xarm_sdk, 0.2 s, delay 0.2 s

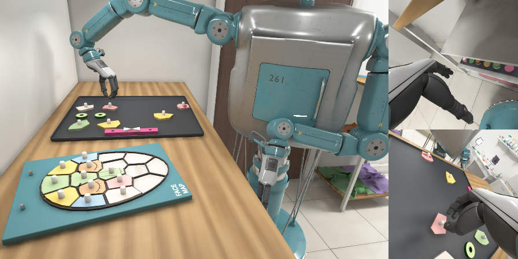R 145 -665 864, 0 0 -100, 26 97 0, 17, tips 15 31 124, 24 63 126, 6 63 125. L 267 -21 654, -14 0 -99, -99 0 14, 96, tips 15 12 123, 21 -106 124, 4 -106 125. Base. Camera 975 -53 1181, -87 -26 -42, -31 95 6
right.set_servo_cartesian([144.5, -664.8, 863.5, 179.8, -0.1, 165.2])
right.set_gripper_position(151)
right.move_thumb(14.5, 31.0, 124.3)
right.move_index(24.4, 63.1, 125.6)
right.move_middle(6.4, 63.0, 125.3)
left.set_servo_cartesian([266.9, -20.6, 654.2, 171.8, -0.1, -90.0])
left.set_gripper_position(850)
left.move_thumb(15.2, 11.9, 123.1)
left.move_index(21.2, -105.6, 124.3)
left.move_middle(4.1, -106.2, 125.3)
base.move(0.0, 0.0, 0.0)

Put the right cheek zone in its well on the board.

right.set_servo_cartesian([143.2, -665.2, 833.8, 179.9, -0.1, 165.1])
right.set_gripper_position(116)
right.move_thumb(15.5, 34.0, 124.3)
right.move_index(23.4, 59.1, 125.6)
right.move_middle(6.4, 60.0, 125.3)
left.set_servo_cartesian([266.9, -20.7, 654.2, 171.8, -0.1, -90.0])
